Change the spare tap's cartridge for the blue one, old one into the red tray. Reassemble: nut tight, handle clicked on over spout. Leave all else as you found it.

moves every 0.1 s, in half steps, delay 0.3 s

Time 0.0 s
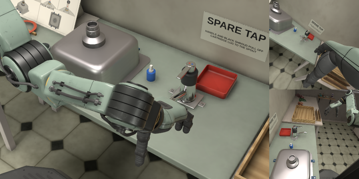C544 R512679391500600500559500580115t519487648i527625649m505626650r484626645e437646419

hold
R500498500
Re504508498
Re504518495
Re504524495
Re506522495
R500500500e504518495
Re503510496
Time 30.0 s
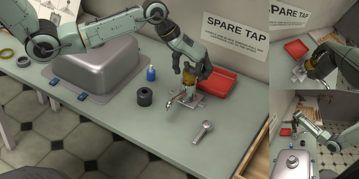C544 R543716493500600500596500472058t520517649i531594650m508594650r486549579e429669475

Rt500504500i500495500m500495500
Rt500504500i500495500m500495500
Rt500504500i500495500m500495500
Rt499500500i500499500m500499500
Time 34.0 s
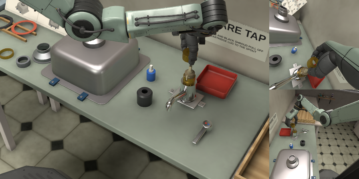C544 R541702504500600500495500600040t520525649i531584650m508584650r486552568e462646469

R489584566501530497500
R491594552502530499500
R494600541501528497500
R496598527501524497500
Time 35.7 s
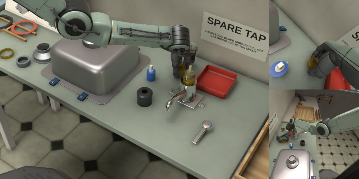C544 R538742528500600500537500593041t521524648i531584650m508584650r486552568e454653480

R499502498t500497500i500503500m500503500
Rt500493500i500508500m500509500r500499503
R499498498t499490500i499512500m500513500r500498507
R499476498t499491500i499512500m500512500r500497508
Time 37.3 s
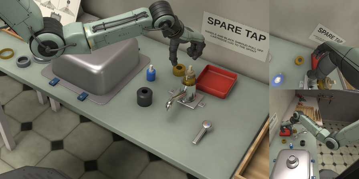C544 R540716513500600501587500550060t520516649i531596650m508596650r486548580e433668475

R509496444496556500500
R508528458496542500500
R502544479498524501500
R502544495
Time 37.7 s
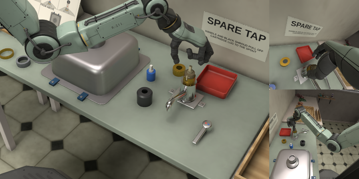C544 R542706497500600501600500495060t520516649i531596650m508596650r486548580e430669474

R500528500
hold
hold
hold
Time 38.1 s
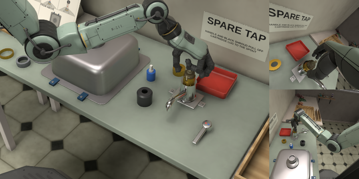C544 R543714493500600501598500480060t520516649i531596650m508596650r486548580e430669474

hold
R500502500t500503500i500497500m500497500
R500504500t500505500i500495500m500495500
Ri500495500
Rt500504500i500495500m500495500
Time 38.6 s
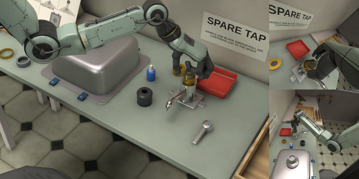C544 R543715493500600500598500480059t520517649i530596650m508595650r486548580e429670474

Rt500503500i500495500m500495500
Rt499503500i500495500m500495500
Rt499503500i500496500m500495500
Rt500504500i500496500m500495500
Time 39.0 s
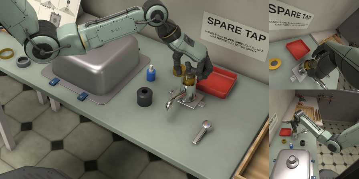C544 R543716493500600500598500480049t520522649i530590650m508590650r486548580e429670474

Rt500504500i500496500m500495500
Rt500504500i500496500m500495500
Rt500504500i500496500m500495500
Rt500504500i500496500m500495500
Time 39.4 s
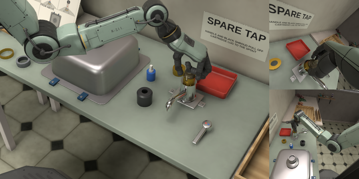C544 R543716493500600500598500480038t520526649i530584650m508583650r486548580e429670474

Rt500504500i500496500m501495500
Rt500499500i500496500m501500500
Rt500499500i500495500
Rt500509498i500497499m500495498
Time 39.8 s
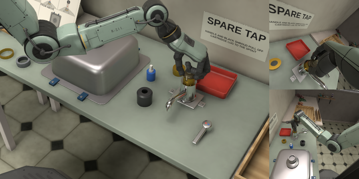C544 R543715493500600500598500480030t520529649i531578650m509578650r486548580e429670474

Rt501511498i499497499m499494498r500500498
Rt501511498i499496498m499494498r500500497
Rt501510498m499493498r500500496
Rt501511498i500494499
Rt501512498i499494499m500492498r500501497
Rt501513497i499493498m500492497
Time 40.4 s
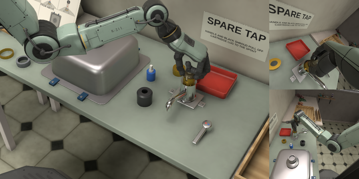C544 R543715493500600500598500480027t520531648i530578650m508578650r486548578e429670474

R498500501t501514497m500491497
R498498501
R498494501t501515496i499492498m500490496r500500499
R498492501t501516496
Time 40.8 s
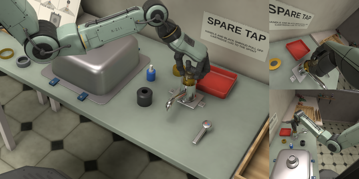C544 R543715493500600500598500480026t519532649i531577650m508578650r486549574e429670474

R500488500t501517495i499491497m500489495
R501484502
R499478503t502518495i498489497m499487495r500501499
R498476501t502520494
R503466501
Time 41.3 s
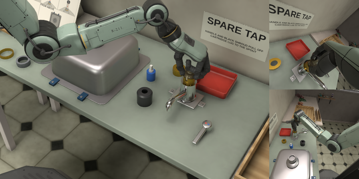C544 R543715493500600500598500480026t519533648i531578650m508578650r486549573e430670474

R510460506500498500500t502522494i499489497r500500499
R532476524500494500500t502523493i499488496m500488495
R556506543500490500500
R566532549498488501500t502525493i498488496m500487495r500500499
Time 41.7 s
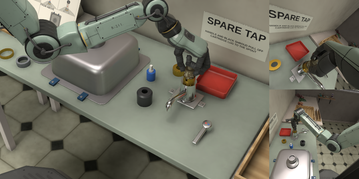C544 R543709493500600500598500480025t519532648i530577650m508576650r486550572e431669475

R565548548500488500500t502526492i498488496m499487494
R557552541502488499500t503527491i498487496m499486494
R547550534502488499500t503528491
R537548528501490497500t503529491i498486496r500501499
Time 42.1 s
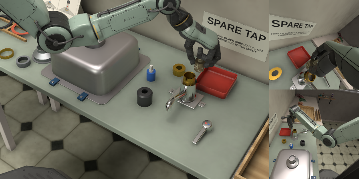C544 R555711502499600499599500488025t519532648i531577650m508576650r486550571e444661480

R524544521501494497500t503530490i498486495m499485493
R514536513501496497500
R507520505t503532489i497485495m499484493r500500499
R500504500500498500500
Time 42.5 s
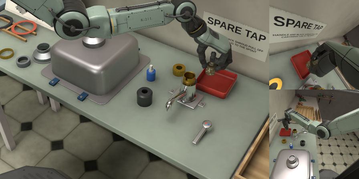C544 R565722509499600500600501496025t519532648i531577650m508576650r486551570e454653483

Rt503534488i497484495
R499500498
Rt504535487i498482494m500483492r500501499
R500506500
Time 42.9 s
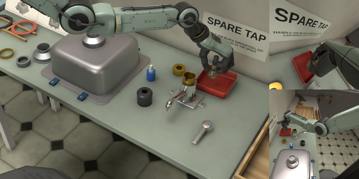C544 R566725510500600500600500498024t519532648i530577650m507576649r486551569e455651483

R500520500t504536486m499482492
R500532500
R500538500
R501536502
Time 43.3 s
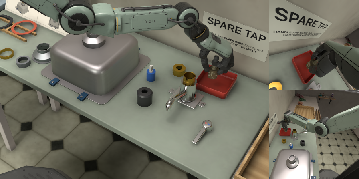C544 R566726510500600500600500498024t519533648i531577650m508576649r486552568e455651483

R500528500
R498518501
hold
hold
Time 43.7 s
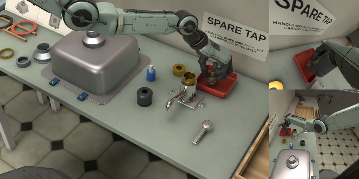C544 R566734510499600500600501498024t519533648i531577650m507576649r486552568e458648484

R497506499500500500500
hold
hold
R499504498t502522493i498488496m500489495
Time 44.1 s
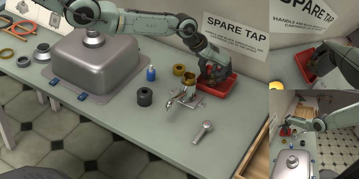C544 R567735510500600500600500498024t519533648i531577650m507576649r486552568e459647485

R500502500t500504499i500498499m500498499
Rt500499500i500501500m500501500
hold
R497502499i500501500m500501500
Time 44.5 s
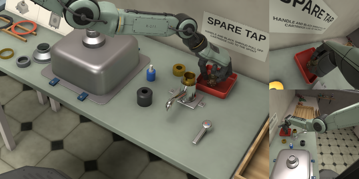C544 R567735510500600500600500498025t519532648i531577650m507576649r486552568e459647485

Rt500500499i500501500m500501500
Rt500497500i500504500m500504500
R500496500t500493500i500509500m500509500r500498505
R500474500t500491500i500511500m501512500r500497508
R498450501500504500500t500490500i500511500m501512500r500497508
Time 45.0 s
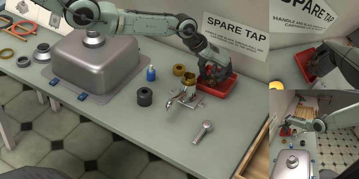C544 R566736510500600500600500498029t519530648i531579650m507578650r486552568e459647484

R482442505498516501500t500490500i500510500m501511500r500499506
R465446507496528502500r500500504
R444462509494540501500t500497500
R423478512494552501500
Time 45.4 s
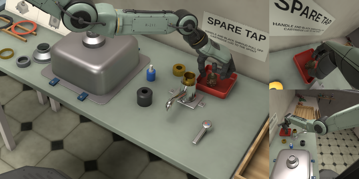C544 R566730510500600500600500497049t519522648i531590650m508590650r486549575e456650484

R409490515493562504500
R403496516493566504500
R400502515492568506500
R397506515493568508500
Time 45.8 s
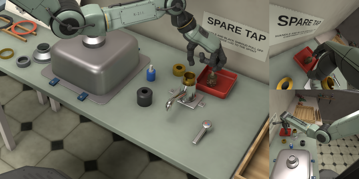C544 R555721512499600497595500468062t519515648i531597650m508597650r486549579e445658487

R400504515493568508500
R400506515493566508500
R411506514496560509500
R431506511497546508500
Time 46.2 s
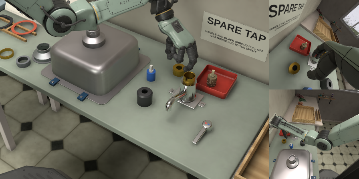C544 R530721516494600495562500422062t519515648i531597650m508597650r486549579e437660496

R456504507498530505500
R480504501497514504500
R496502500
hold
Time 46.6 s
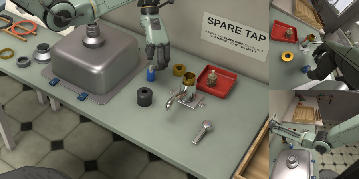C544 R512722519488599497527500404062t519515648i531597650m508597650r486549579e437659499

R500500500501500502500
hold
hold
R500530500t501503500i500499500m500499500
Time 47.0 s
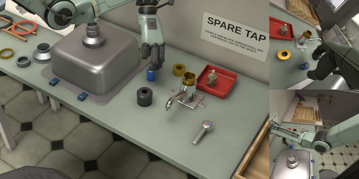C544 R511723519487599496524499403062t519515648i531597650m508597650r486549579e437659500

R498558501t501506500i500495500m500495500
R498564501
R500552500t500504500i500495500m500495500
R499530498t500503500i500495500m500495500
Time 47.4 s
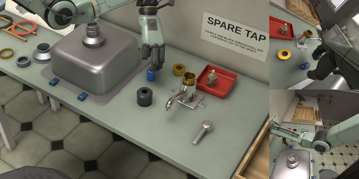C544 R511725519486599497524500403062t519516648i531597650m508597650r486549579e438659500

Ri500495500m500495500
R500500500t500503500i500495500m500495500
Rt500503500i500495500m500496500
Ri500495500m500496500
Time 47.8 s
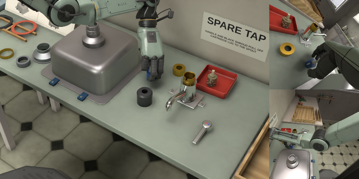C544 R511736519486599496524500403050t520522648i531590650m508591650r486549579e439657501

Rt500503500i500495500m500496500
Rt499503500i500495500m500496500
Rt499503500i500495500m500496500
Rt500503500i500495500m500496500
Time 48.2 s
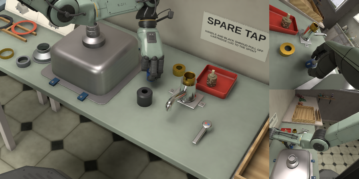C544 R511737519486599497524500403039t520525648i531583650m508584650r486549579e439657501

Rt500504500i500495500m500496500
Ri500495500m500496500
Rt500499500i499500500m500496500
Rm500496500
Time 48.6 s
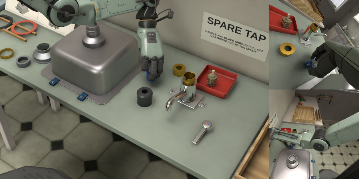C544 R511737519486599497524500403031t519528648i531578650m508579650r486549579e439657501

Rm500495500
R500496500t501505499i500497499m500499499
R501492502500498500500t501512498i500494498m500498498r500500498
R503482501500486500500r500500496
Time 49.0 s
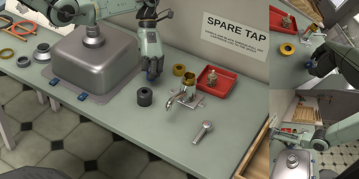C544 R511736519486599496524500403030t519527648i531577650m508575650r486549579e439657501

R504470498500472500500t501512498i499494499m500496499
R507464492500456500500t501513497i499493498m500495498r500500497
R512466489500442500500t501516497i499491498m500493498r500500497
R516468487500434500500t502517496i498490497m500492497r500500497
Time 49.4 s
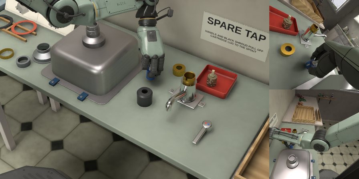C544 R511734519486599496528500404027t519529648i531576650m508575649r486549577e438658500

R520466485500432500500t502519496i498489497r500501497
R520466483500432500500r500501497
R520468483502430499500m499492497r500501497
R520470483501432497500t502519495r500501497
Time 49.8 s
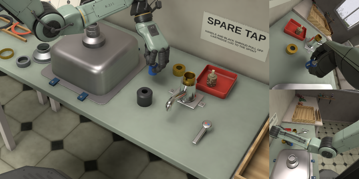C544 R514727517489599491564500423026t519530648i531576650m508574649r486549573e427667493

R520472483499436498500
R520474483500438500500
R520476483502440499500r500501499
R520478483502442499500
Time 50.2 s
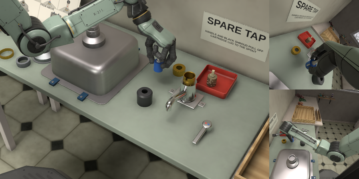C544 R518719513495599487594500466026t519530648i531576650m508574649r486550569e418673483

R519478481500442500500
R521476480500442500500
R522476482500442500500
R522480482500442500500
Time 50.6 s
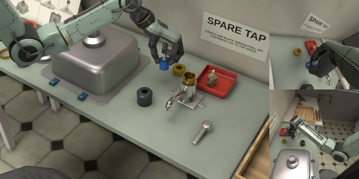C544 R523714509502599486599500511025t519530648i531576650m508574649r486551568e415674476

R523480479501440502500
R525478478501438502500
R525478478500436500500
R527480477500434500500
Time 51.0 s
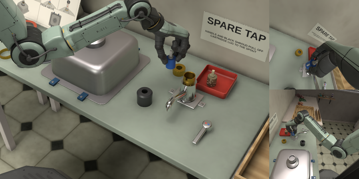C544 R528709505508599488585500553025t519530648i531576650m508574649r486552568e420673472

R529482474501432502500
R533486472501430502500
R531492473501432502500
R525502478500440500500
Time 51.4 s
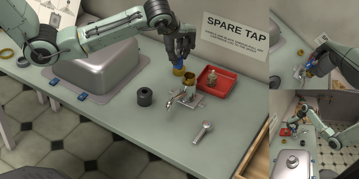C544 R535704500513599493544500590025t519530648i531576650m508574649r486552568e438666467

R520512483500446500500
R516518487498454501500
R508522494498462501500
R501520497500474500500
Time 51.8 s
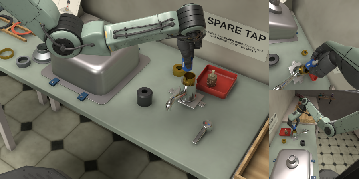C544 R540703495514599500501500600025t519530648i531576650m508574649r486552568e452657464

R500510500500488500500
Rt503517496m500493497
Rt503513497i499491497m500495498
hold
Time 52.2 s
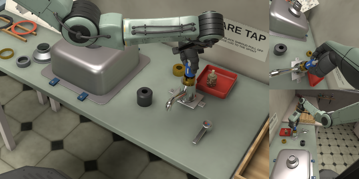C544 R543708493513599504472500596025t519530648i531576650m508574649r486552568e462647464

Rt502513497
hold
hold
R501504502501504506500
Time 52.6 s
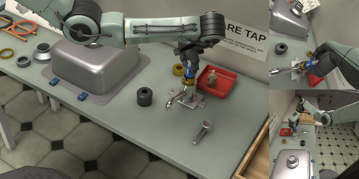C544 R543708493513599504471500596026t520530648i531576650m508574649r486552568e463646464

R502510504501508511500
R504514503499506507500
R500518500499502503500
R500518500
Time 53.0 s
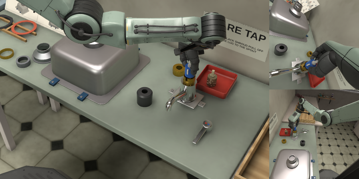C544 R543709494509599504474499597026t520530648i531576650m508574649r486552568e465644464

R500518500
R500518500
R498518501
R500514500500498500500
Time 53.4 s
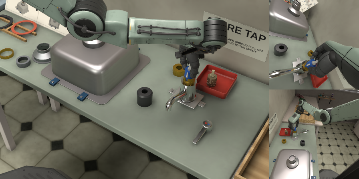C544 R543713494508600504475499597026t520530648i531576650m508574649r486552568e466642464

R500508500500496500500
R499508498500494500500t502516497
R499508498500492500500t502518496i498490497m500495499
Rt502520495i498489497m500494498
